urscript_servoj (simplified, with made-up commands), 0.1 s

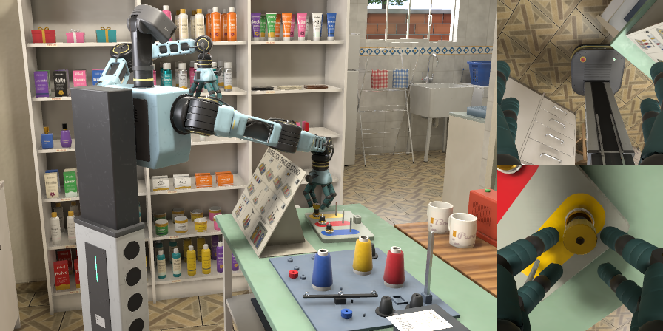R joints 71 30 -83 45 81 -76 -78, 601 -301 63, 0 0 -100, -4 100 0, 33, tips 19 -25 131, 19 25 131, -19 24 131, -19 -24 131. L joints 129 34 -107 89 -59 97 -38, 472 147 417, 0 0 -100, 0 -100 0, 112, tips 19 66 131, 19 -66 131, -19 -66 131, -19 66 131. Torso joints 736. Base. Camera -1008 -1306 672, 75 62 -24, 64 -77 -1
right: servoj([1.2325, 0.5311, -1.4560, 0.7879, 1.4072, -1.3240, -1.3551])
right: rq_move(179)
right: set_thumb([0.019, -0.025, 0.131])
right: set_index([0.019, 0.025, 0.131])
right: set_middle([-0.019, 0.024, 0.131])
right: set_ring([-0.019, -0.024, 0.131])
left: servoj([2.2437, 0.6011, -1.8625, 1.5565, -1.0302, 1.6904, -0.6641])
left: rq_move(0)
left: set_thumb([0.019, 0.066, 0.131])
left: set_index([0.019, -0.066, 0.131])
left: set_middle([-0.019, -0.066, 0.131])
left: set_ring([-0.019, 0.066, 0.131])
set_torso([0.736])
set_base([0.000, 0.000, 0.0000])

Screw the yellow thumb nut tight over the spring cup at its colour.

right: servoj([1.2515, 0.5533, -1.5136, 0.8575, 1.4394, -1.3033, -1.8864])
right: set_thumb([0.019, -0.025, 0.132])
right: set_index([0.019, 0.024, 0.132])
right: set_middle([-0.019, 0.025, 0.131])
right: set_ring([-0.019, -0.025, 0.132])
left: servoj([2.2444, 0.6009, -1.8619, 1.5562, -1.0294, 1.6911, -0.6640])
set_base([0.000, 0.000, 0.0001])
